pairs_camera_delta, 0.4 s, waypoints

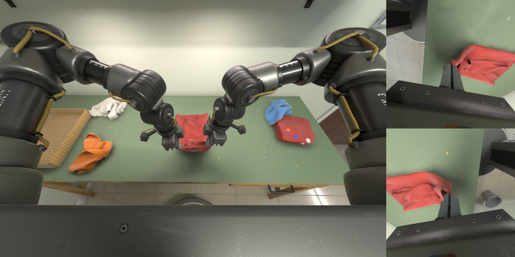R 65 61 555, -20 58 79, 7 81 -58, 3. L -61 72 547, 21 56 81, -8 -81 58, 3. Base. Head 0 54. Camera 1426, 0 -58 -81

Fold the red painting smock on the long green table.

R: position x=+0 y=-7 z=+0 rotation rx=+0.1 ry=+0.0 rz=+0.0 grip=-2 | L: position x=+0 y=-6 z=+0 rotation rx=+0.1 ry=+0.0 rz=+0.0 grip=-2 | head pan=+0.1 tilt=-0.1
